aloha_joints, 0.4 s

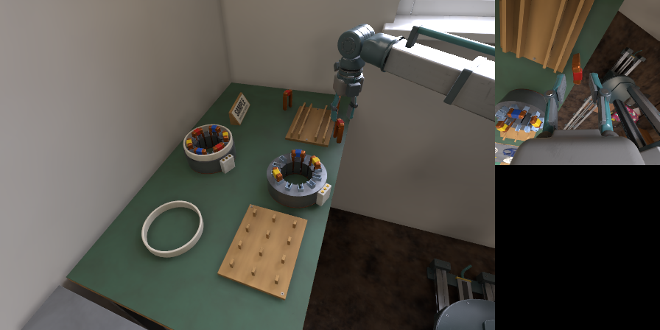R joints 27 95 135 135 0 -95 34, 698 -328 106, 0 0 -100, -87 -49 0, 40. Torso joints 581. Base. Camera 664 434 620, 33 -63 -70, -92 -38 -9
[0.468, 1.657, 0.135, 0.135, -0.002, -1.655, 0.595, 0.42, 0.581, 0.000, 0.000, 0.000]

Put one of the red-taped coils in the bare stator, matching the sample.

[0.466, 1.630, 0.134, 0.134, -0.002, -1.628, 0.614, 0.42, 0.581, 0.000, 0.000, 0.000]
